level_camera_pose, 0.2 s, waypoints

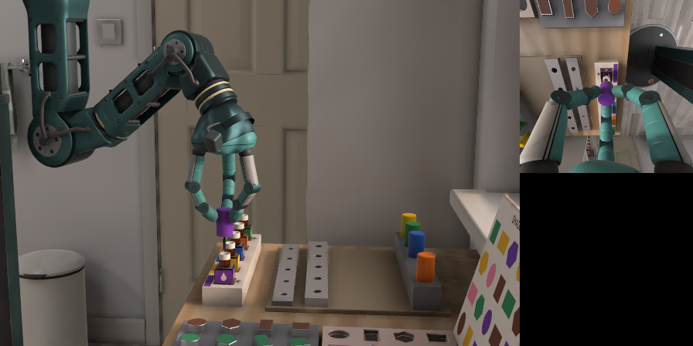R -53 281 1140, 0 100 0, -80 0 59, 20, tips 0 -18 152, 16 9 152, -16 9 152. Base. Camera 422, 0 19 98, 100 0 0
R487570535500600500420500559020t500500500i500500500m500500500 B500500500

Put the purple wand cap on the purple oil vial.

R487571535501600499420502559006t500511495i487492493m514492493
